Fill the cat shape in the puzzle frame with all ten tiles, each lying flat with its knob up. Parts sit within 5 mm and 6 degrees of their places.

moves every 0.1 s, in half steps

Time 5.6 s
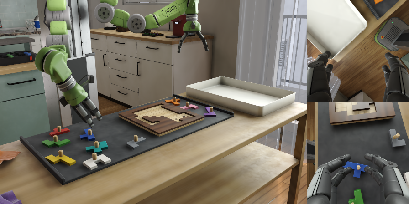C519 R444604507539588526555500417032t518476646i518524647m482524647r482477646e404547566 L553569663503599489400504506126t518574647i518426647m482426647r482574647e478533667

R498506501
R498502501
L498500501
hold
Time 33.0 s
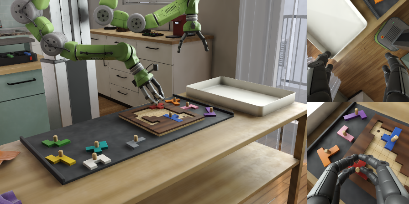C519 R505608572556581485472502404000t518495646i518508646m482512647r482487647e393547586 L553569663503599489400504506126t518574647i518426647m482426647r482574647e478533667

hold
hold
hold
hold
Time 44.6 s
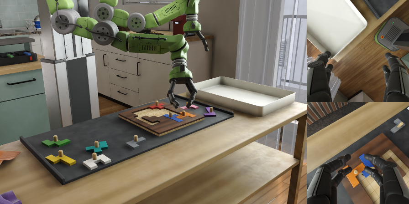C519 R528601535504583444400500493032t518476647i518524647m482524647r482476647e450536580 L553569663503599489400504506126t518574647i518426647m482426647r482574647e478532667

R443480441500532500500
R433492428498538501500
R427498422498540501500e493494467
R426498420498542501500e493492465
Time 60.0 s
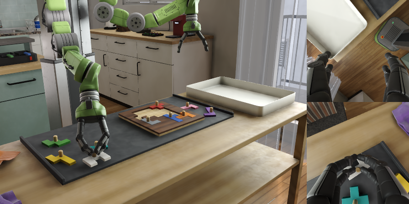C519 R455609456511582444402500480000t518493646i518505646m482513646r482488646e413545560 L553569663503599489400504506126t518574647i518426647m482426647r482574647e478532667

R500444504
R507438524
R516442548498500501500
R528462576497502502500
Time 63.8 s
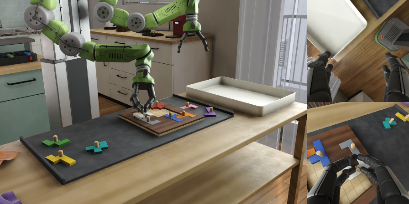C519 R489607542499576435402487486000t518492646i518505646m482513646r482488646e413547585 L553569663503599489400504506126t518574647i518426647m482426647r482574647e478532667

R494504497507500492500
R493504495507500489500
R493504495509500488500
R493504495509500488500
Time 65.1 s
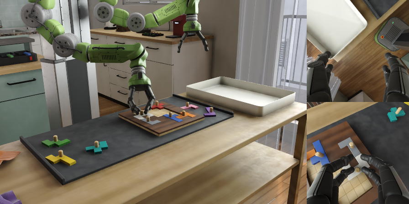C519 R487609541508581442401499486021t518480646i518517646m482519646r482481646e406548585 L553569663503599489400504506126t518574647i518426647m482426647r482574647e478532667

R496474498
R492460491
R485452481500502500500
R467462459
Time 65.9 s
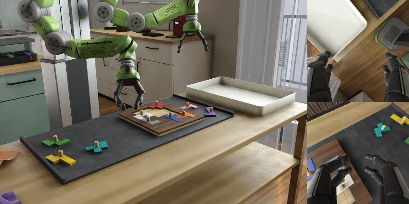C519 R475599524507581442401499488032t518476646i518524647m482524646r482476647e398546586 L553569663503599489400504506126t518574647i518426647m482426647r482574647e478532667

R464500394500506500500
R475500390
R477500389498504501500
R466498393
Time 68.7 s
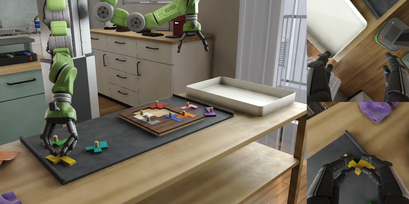C519 R427612462501582443400500498014t518484646i518514647m482516646r482485647e404549571 L553569663503599489400504506126t518574647i518426647m482426647r482574647e478532667

Ri500495500m500496500r500505500
Rt500504501i500495500m500496501r500505500
Rt500504501i500495500m500496501r500501500
Rt500504501i500494500m500501500
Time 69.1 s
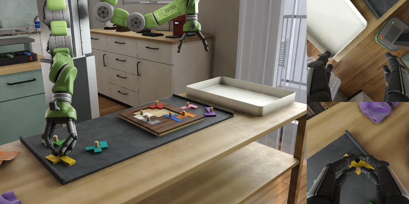C519 R427612462501582443400500498004t518489647i518508647m482513648r482487647e404549571 L553569663503599489400504506126t518574647i518426647m482426647r482574647e478532667

Rt500506500i500495500m500501499r500500499
Rt500506499
Rt500502498i500497498m500495498r500505498
Rt500503498i500495497m500492498r500507498
Ri500494497m500492498r500508498
Rr500507498
R498498501
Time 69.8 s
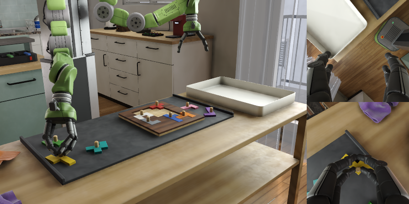C519 R426612462501582443400500498000t518492646i518505646m482513647r482488647e404549571 L553569663503599489400504506126t518574647i518426647m482426647r482574647e478532667

R498488501
R498472501
R500452500
R502440503
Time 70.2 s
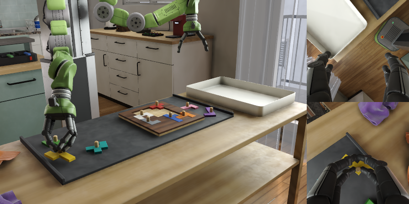C519 R426607462501582443400500498000t518492646i518505646m482513647r482488647e404548572 L553569663503599489400504506126t518574647i518426647m482426647r482574647e478532667

R519436517
R540442533500502500500
R566462550500504500500
R585484559500504500500
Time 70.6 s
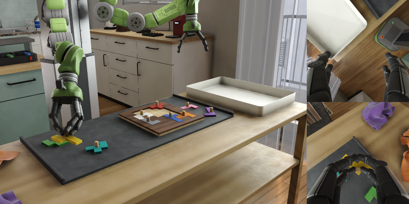C519 R434596468501582443400500499000t518492646i518505646m482513647r482488647e404545575 L553569663503599489400504506126t518574647i518426647m482426647r482574647e478532667

R594500566500504500500
R592500567500504500500i500496498
R584500576502506499500t500502499
R576500583
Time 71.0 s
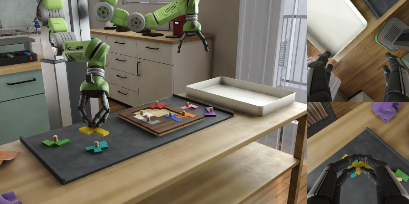C519 R453596482498582443400500503000t518492646i518505646m482513647r482488647e406546578 L553569663503599489400504506126t518574647i518426647m482426647r482574647e478532667

R568500593500504500500
R561500597500504500500
R552498602502504499500
R545500606502504499500
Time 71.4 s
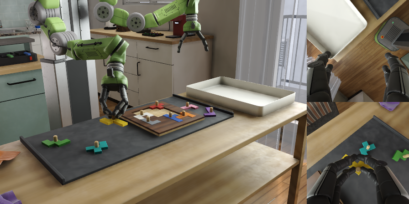C519 R466596502496582442400500506000t518492646i518505646m482513647r482488647e405546582 L553569663503599489400504506126t518574647i518426647m482426647r482574647e478532667

R549500604502504499500
R555502600502504499500
R565500592502506499500e535490496
R570500589e550490494
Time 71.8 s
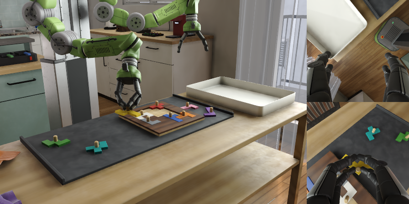C519 R477596522495582442400500509000t518492646i518505646m482513647r482488647e407545583 L553569663503599489400504506126t518574647i518426647m482426647r482574647e478532667

R574500589502504499500e559490498
R574502589503504501500
R573498587502506499500
R572498588502504499500
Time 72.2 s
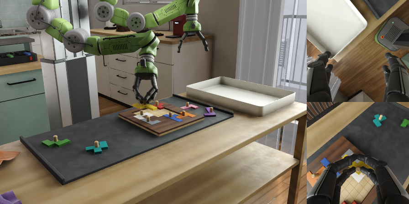C519 R491596538492582443401500512000t518492646i518505646m482513647r482488647e420543584 L553569663503599489400504506126t518574647i518426647m482426647r482574647e478531667

R568500585502504499500
R564500578502504499500
R554510566502504499500
R542522552
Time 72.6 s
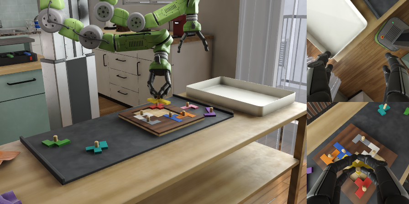C519 R506597556490581443401500516000t518492646i518505646m482513647r482488647e435540588 L553569663503599489400504506126t518574647i518426647m482426647r482574647e478531667

R525534532
R512538516502500499500
R502532503
R498522501
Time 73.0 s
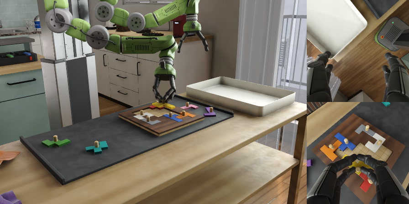C519 R510604561490582443401499517000t518492646i518505646m482513647r482488647e440541589 L553569663503599489400504506126t518574647i518426647m482426647r482574647e478531667

R497512499
hold
hold
hold
hold
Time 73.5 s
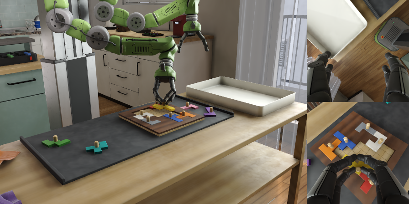C519 R510606561490582443401500517000t518492646i518505646m482513647r482488647e440541589 L553569663503599489400504506126t518574647i518426647m482426647r482574647e478531667

hold
Ri500497499
R496498498
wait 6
R496500500498502501500i500496498
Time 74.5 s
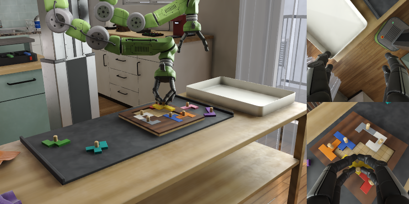C519 R510606560490582443401500517000t518492646i518505646m482513647r482488647e440542589 L553569663503599489400504506126t518574647i518426647m482426647r482574647e478531667

R496504500496504500500
R497506499
R497508499
R498508501
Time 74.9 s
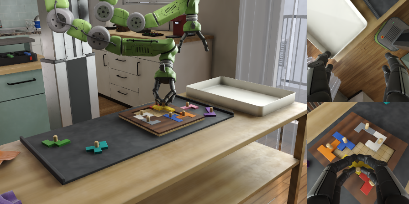C519 R510607560489581442402500518000t518492646i518505646m482513647r482488647e441542589 L553569663503599489400504506126t518574647i518426647m482426647r482574647e478531667

R497510502
R498508504
R499506505500500500500
hold
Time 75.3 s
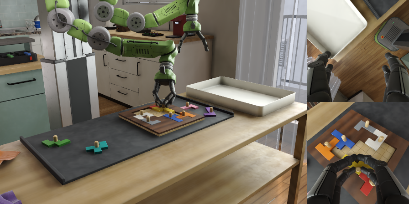C519 R510609561489581442402500519000t518492646i518505646m482513647r482488647e441542590 L553569663503599489400504506126t518574647i518426647m482426647r482574647e478531667

hold
hold
R496500500t500502499i500497499
Rt500497500i500503500m500498499r500502499
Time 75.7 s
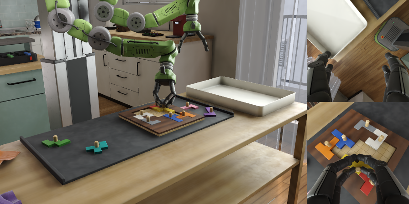C519 R510609561489581442402500519000t518492646i518505646m482513647r482488647e441542590 L553569663503599489400504506126t518574647i518426647m482426647r482574647e478531667

Rt500489500i500513501m500505500r500494500
R498496501t500484500i500519501m500511500r500489500
R498486501i500517500m500511500r500489499
R500474500i500510500r500492500
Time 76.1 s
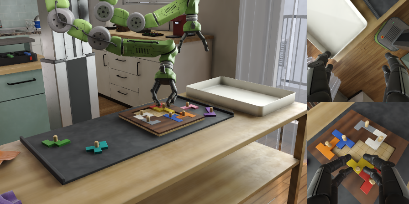C519 R510608561489581442402500519030t518476646i518522647m482522647r482478646e441542590 L553569663503599489400504506126t518574647i518426647m482426647r482574647e478531667

R503460498500496500500r500497500
R510452497500492500500t500500501i500501500m500501500
R522460494500482500500t500501500
R535476493500472500500
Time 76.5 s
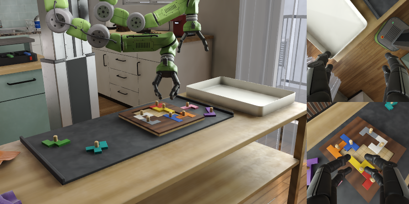C519 R513600561494581441400500510032t518476647i518524647m482524647r482476647e441540590 L553569663503599489400504506126t518574647i518426647m482426647r482574647e478531667

R546490492500466500500
R553496492500462500500
R555498491502460499500
R552500491502460499500
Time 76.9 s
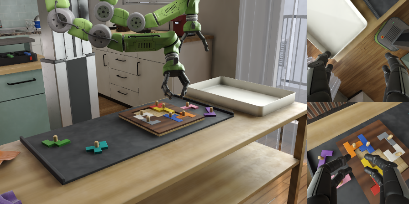C519 R525599559509581442401499483031t518476646i518524647m482524647r482476647e442540589 L553569663503599489400504506126t518574647i518426647m482426647r482574647e478531667

R552498491501460497500
R551498492499460498500
R552498493500460500500
R553498492502460499500
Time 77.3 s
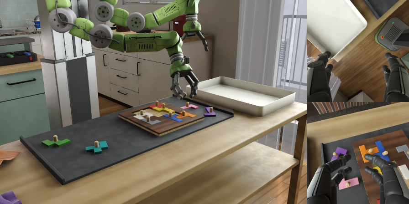C519 R535599558523581446408499460031t518476646i518524647m482524647r482476647e444540588 L553569663503599489400504506126t518574647i518426647m482426647r482574647e478531667

R553498492502460499500
R552500491502460499500
R552498491502460499500
R551500492502462499500
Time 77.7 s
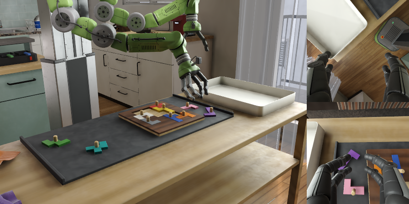C519 R549599556538582457425499434032t518476646i518524647m482524647r482476647e448539585 L553569663503599489400504506126t518574647i518426647m482426647r482574647e478531667

R549498493502462499500
R545498495502464499500
R541498495502468499500
R535502496500472500500
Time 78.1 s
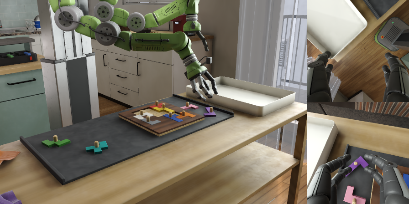C519 R559599556547582467443500418032t518476646i518524647m482524647r482476647e452536582 L553569663503599489400504506126t518574647i518426647m482426647r482574647e478531667

R528510496500478500500
R519518496502484499500
R511520498502490499500
R503518498
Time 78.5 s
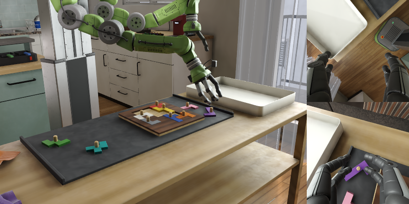C519 R563603555550582473452500412032t518476646i518524647m482524647r482476647e456535580 L553569663503599489400504506126t518574647i518426647m482426647r482574647e477531667

R499510498499498498500
hold
hold
hold
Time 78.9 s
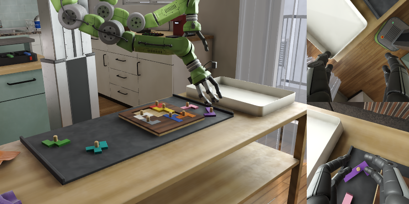C519 R563604555550582472452500412032t518476646i518524647m482524647r482476647e456535580 L553569663503599489400504506126t518574647i518426647m482426647r482574647e477531667

R497512499t500505500i500495500m500495500r500505500
R496524498
R496530498i500495500m500495500r500505500
R496526498t500505500i500495500m500495500r500505500
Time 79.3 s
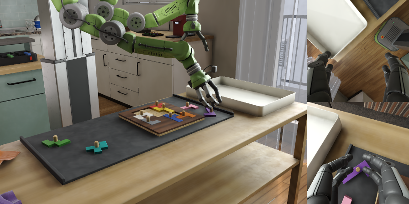C519 R563609555550582472452500412022t518481646i518519647m482519647r482481647e457535580 L553569663503599489400504506126t518574647i518426647m482426647r482574647e478531667

R496524498i500495500m500495500r500505500
R497516499t500504500i500495500m500495500r500505500
R497508499t500504500i500495500m500495500r500505500
Rt500504500i500495500m500495500r500505500
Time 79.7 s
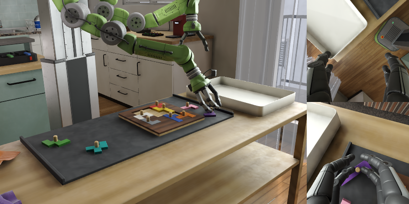C519 R563612554550582472452500412011t518487646i518513647m482514647r482486647e458536579 L553569663503599489400504506126t518574647i518426647m482426647r482574647e477531667

Rt500504500i500495500m500495500r500505500
Rt500504500i500495500m500499500r500501500
Rt500504500i500495500m500500499r500500499
Rt500504500i500495500m500500499
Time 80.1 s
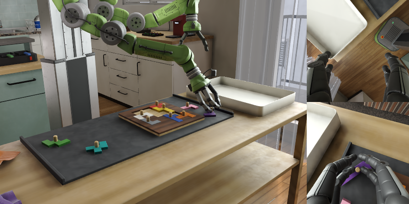C519 R563612554550582473452500412001t518491646i518509647m482513647r482486647e458536579 L553569663503599489400504506126t518574647i518426647m482426647r482574647e477531667

Rt500504500i500495500
Rt500501499i500497498m500495498r500505498
Rt500502498i500495497m500493498r500507498
Rt500503498i500495497m500492498r500508498
Rm500493498
hold
R497496499
R497486499
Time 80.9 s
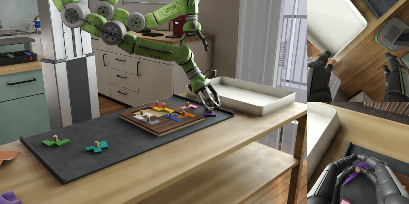C519 R563612554550582472452500412000t518493646i518506646m482512647r482487647e458536579 L553569663503599489400504506126t518574647i518426647m482426647r482574647e477531667

R497472499
R498452501
R494440501500502500500
R488434500500512500500
